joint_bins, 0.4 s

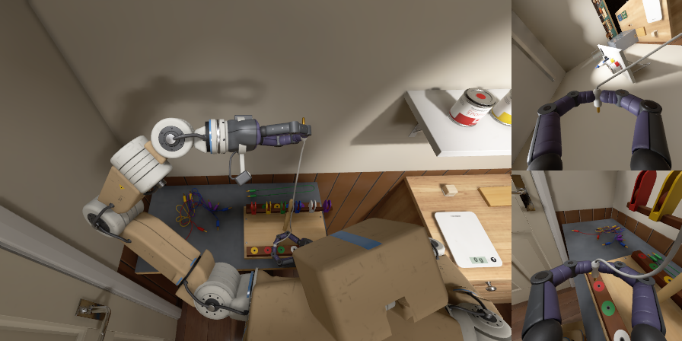R joints 54 12 -96 123 -2 -39 145, 230 169 140, 18 94 -29, 98 -19 -1, 5, tips 0 -13 129, 0 8 129. L joints 138 61 -62 108 -40 39 106, 260 136 662, 27 -96 -9, 45 21 -87, 4, tips 0 12 129, 0 -9 129. Torso joints 505. Base. Camera -75 182 1012, 57 9 -82, 15 -99 0

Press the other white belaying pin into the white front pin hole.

119 167 121 141 151 145 108 0 128 128 128 128 128 128 148 99 116 175 94 36 175 0 128 128 128 128 128 128 128 128 128 128
